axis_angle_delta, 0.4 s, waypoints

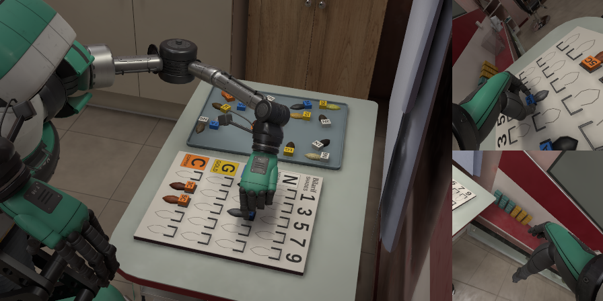R 420 -350 329, 0 0 -100, 100 0 0, 96, tips 15 -12 123, 21 106 124, 4 106 125, -13 107 122, -28 104 102. L 574 113 31, -1 -4 -100, 1 100 -4, 11, tips 15 -28 124, 15 -64 125, 7 -45 62, -10 -42 56, -22 -42 51. Base. Camera 752 -830 950, -19 76 -62, 97 26 2

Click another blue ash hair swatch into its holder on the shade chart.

right position: 0.0 0.0 0.0
left position: 0.1 0.4 1.4; rotation: 0.01 0.02 1.00 1.0; gripper: 1.5; thumb: 0.0 0.2 0.0; index: 0.0 -0.3 0.0; middle: 0.0 0.0 0.0; ring: 0.0 0.0 0.0; little: 0.0 0.0 0.0
base: 0.0 0.0 0.0
